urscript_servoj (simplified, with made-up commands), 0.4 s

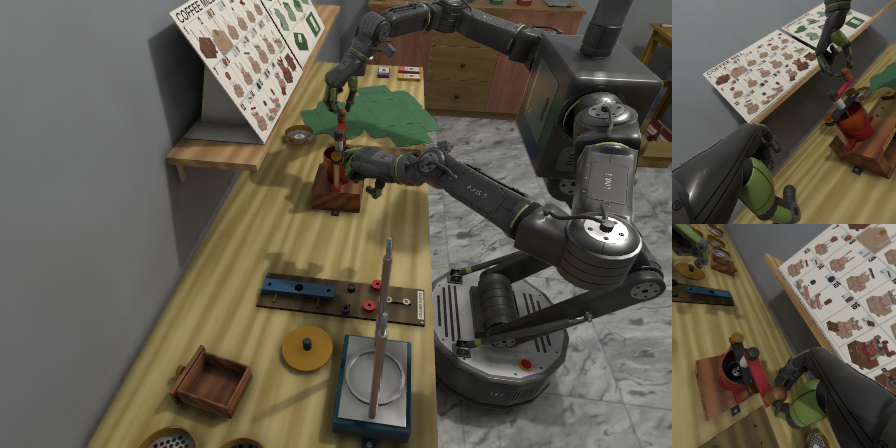R joints 101 34 -95 86 89 -56 18, 584 -85 245, 0 1 -100, 80 60 1, 19, tips 13 29 124, 25 62 125, 6 63 125, -10 43 56, -22 42 50. L joints 72 75 -79 123 42 -29 46, 508 218 217, 44 -23 -87, -77 40 -50, 33, tips 15 -14 108, 16 -79 110, 6 -44 74, -10 -40 66, -22 -39 60. Torso joints 358. Base. Camera 442 980 760, 11 -74 -66, -99 -15 0
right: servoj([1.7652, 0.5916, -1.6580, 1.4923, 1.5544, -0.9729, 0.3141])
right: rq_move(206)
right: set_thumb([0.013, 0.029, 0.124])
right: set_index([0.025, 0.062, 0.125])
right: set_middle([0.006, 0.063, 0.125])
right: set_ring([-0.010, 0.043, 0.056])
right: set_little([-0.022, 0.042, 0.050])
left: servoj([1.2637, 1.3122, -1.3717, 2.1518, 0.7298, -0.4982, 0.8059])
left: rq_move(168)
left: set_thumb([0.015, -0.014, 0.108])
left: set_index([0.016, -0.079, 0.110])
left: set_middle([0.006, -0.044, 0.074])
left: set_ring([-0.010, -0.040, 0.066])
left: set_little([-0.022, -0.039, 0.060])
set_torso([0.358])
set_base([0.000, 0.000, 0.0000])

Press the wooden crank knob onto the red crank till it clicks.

right: servoj([1.7663, 0.5973, -1.6605, 1.5114, 1.5426, -0.9721, 0.3343])
right: rq_move(246)
right: set_thumb([0.018, 0.041, 0.121])
right: set_index([0.024, 0.058, 0.124])
right: set_middle([0.006, 0.058, 0.123])
right: set_little([-0.021, 0.042, 0.051])
left: rq_move(169)
left: set_ring([-0.010, -0.041, 0.065])
left: set_little([-0.021, -0.040, 0.060])
